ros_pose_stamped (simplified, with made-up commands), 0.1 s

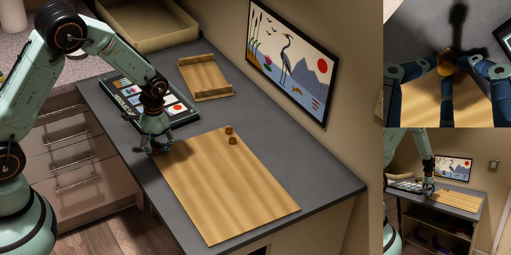R 427 85 31, -1 0 -100, 88 48 0, 32, tips 0 -24 147, 21 12 146, -21 12 147. Base. Camera 72 -1130 1171, 28 71 -64, 93 -37 0
pose: {position: {x: 0.4271, y: 0.0850, z: 0.0308}, orientation: {x: -0.510, y: -0.860, z: 0.001, w: 0.003}}
gripper: {position: 0.0324}
thumb: {thumb_x: 0.0000, thumb_y: -0.0244, thumb_z: 0.1469}
index: {index_x: 0.0209, index_y: 0.0121, index_z: 0.1464}
middle: {middle_x: -0.0210, middle_y: 0.0117, middle_z: 0.1466}
base: {forward: 0.0000, left: 0.0000, turn_left: 0.000}

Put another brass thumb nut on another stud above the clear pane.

pose: {position: {x: 0.4270, y: 0.0844, z: 0.0246}, orientation: {x: -0.510, y: -0.860, z: 0.001, w: 0.002}}
gripper: {position: 0.0327}
index: {index_x: 0.0205, index_y: 0.0120, index_z: 0.1464}
middle: {middle_x: -0.0208, middle_y: 0.0117, middle_z: 0.1466}
base: {forward: 0.0001, left: 0.0002, turn_left: 0.000}
